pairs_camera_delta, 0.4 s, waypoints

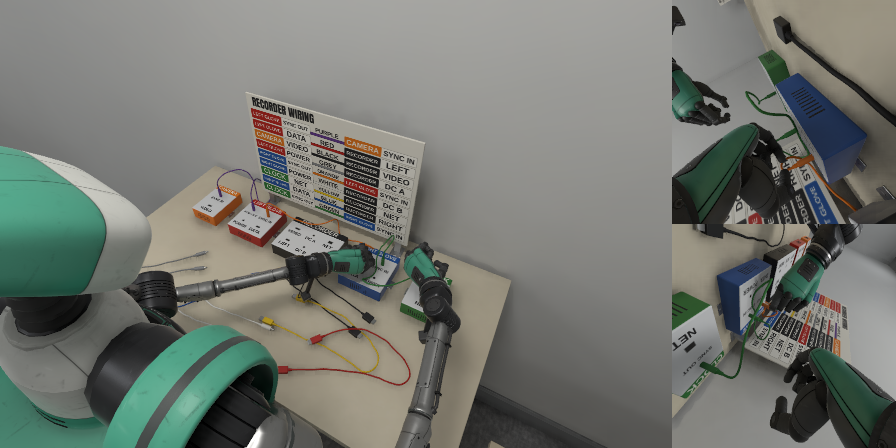R 239 81 960, 59 -35 73, -79 -43 44, 11, tips 17 28 106, 18 65 108, 7 43 74, -10 40 66, -21 39 60. L 76 73 1099, 42 -45 79, -90 -32 30, 4, tips 17 -33 106, 18 -58 108, 6 -45 63, -10 -42 56, -22 -41 51. Base. Camera 917, -1 -71 -70

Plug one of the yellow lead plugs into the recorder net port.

R: position x=+0 y=+1 z=+0 rotation rx=-0.3 ry=+0.0 rz=+0.0 grip=-1 thumb thumb_x=+0 thumb_y=+1 thumb_z=+1 index index_x=+0 index_y=+0 index_z=+0 middle middle_x=+0 middle_y=+0 middle_z=-1 ring ring_x=+0 ring_y=+0 ring_z=+0 little little_x=+0 little_y=+0 little_z=+0 | L: position x=-24 y=-19 z=-71 rotation rx=-17.6 ry=-12.9 rz=-5.3 grip=+6 thumb thumb_x=+0 thumb_y=+3 thumb_z=+1 index index_x=-1 index_y=-6 index_z=-1 middle middle_x=+0 middle_y=+1 middle_z=+10 ring ring_x=+0 ring_y=+2 ring_z=+6 little little_x=+1 little_y=+2 little_z=+5 | base forward=+0 left=+0 turn_left=+0.0
